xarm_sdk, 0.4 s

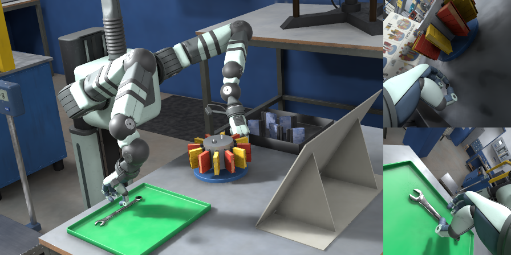R 355 -365 30, 1 1 -100, -100 4 -1, 15, tips 14 20 91, 14 59 91, 6 37 62, -8 34 55. L 424 136 0, 0 0 -100, -77 64 0, 3, tips 15 -27 89, 15 -49 91, 6 -37 60, -8 -28 56. Base. Camera 1416 -1276 784, -60 71 -37, 79 61 -9
right.set_servo_cartesian([354.8, -365.1, 30.1, -179.3, 0.4, -92.3])
right.set_gripper_position(161)
right.move_thumb(13.5, 20.0, 90.9)
right.move_index(14.0, 58.9, 91.2)
right.move_middle(5.6, 36.8, 62.0)
right.move_ring(-8.2, 34.0, 55.5)
left.set_servo_cartesian([423.8, 136.2, 0.4, 180.0, 0.0, -129.4])
left.set_gripper_position(36)
left.move_thumb(14.7, -26.8, 89.2)
left.move_index(15.4, -48.9, 90.5)
left.move_middle(5.5, -36.7, 59.8)
left.move_ring(-7.9, -28.5, 55.7)
base.move(0.0, 0.0, 0.0)

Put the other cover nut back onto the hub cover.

right.set_servo_cartesian([354.5, -365.2, 30.2, -179.3, 0.4, -92.3])
right.set_gripper_position(155)
right.move_thumb(13.6, 20.1, 90.9)
right.move_index(14.0, 59.1, 91.0)
right.move_middle(5.6, 36.9, 62.1)
right.move_ring(-8.2, 34.1, 54.7)
left.set_servo_cartesian([423.9, 136.5, 52.8, 180.0, 0.0, -129.4])
left.set_gripper_position(0)
left.move_thumb(14.8, -29.9, 88.2)
left.move_index(15.6, -45.8, 89.0)
left.move_middle(5.5, -36.7, 60.2)
left.move_ring(-7.9, -27.8, 56.4)
base.move(0.1, 0.0, 0.0)
